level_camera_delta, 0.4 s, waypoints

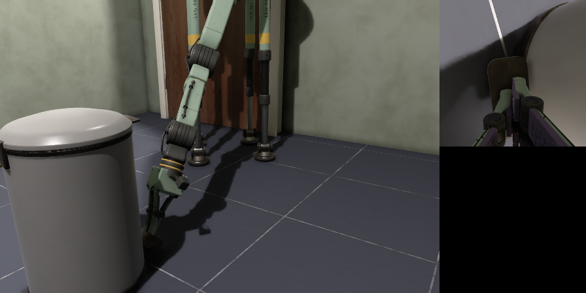R -179 450 779, -30 85 -43, -71 -50 -49, 0. Camera 519, -1 29 96, 100 2 0

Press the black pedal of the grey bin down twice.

R500529501500500500500
